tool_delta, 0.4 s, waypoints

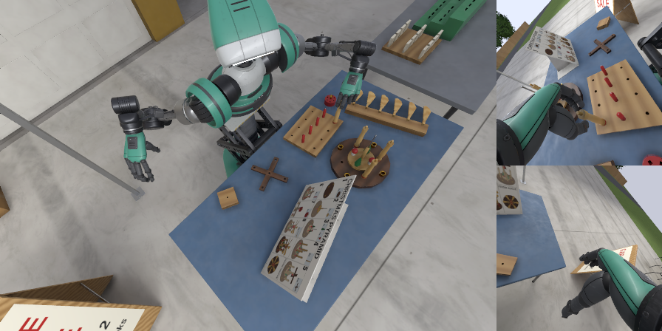R -432 669 381, 0 100 0, -5 0 -100, 96, tips 15 -12 123, 21 106 124, 4 106 125, -13 107 122, -28 104 102. L 312 819 723, -1 100 0, 42 0 91, 26, tips 15 -25 124, 23 -67 125, 6 -66 125, -10 -40 66, -21 -39 60. Base. Camera 1744, -12 88 46, 99 13 0

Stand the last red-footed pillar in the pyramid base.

R500500500t500500500i500500500r500500500 L500500506500500500489t500496500i500506500m500508500l500500500 B500500500
